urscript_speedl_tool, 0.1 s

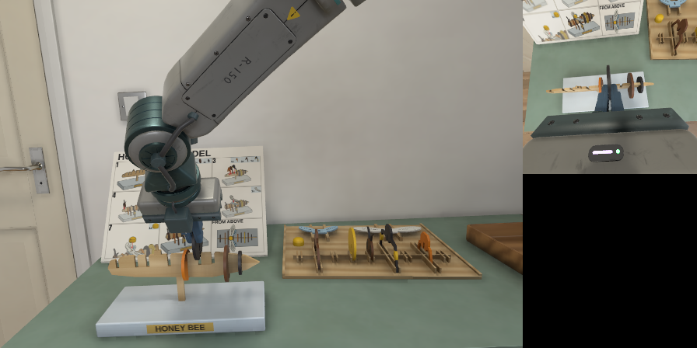R -121 196 516, 0 79 61, 100 0 0, 4. Base. Camera 355, -1 18 98, 100 4 0

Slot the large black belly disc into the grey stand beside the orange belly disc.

speedl(in_tool([-0.034, 0.007, 0.031, 0.00, 0.00, 0.00]), a=5)
rq_move(255)
set_base([0.000, 0.000, 0.00])
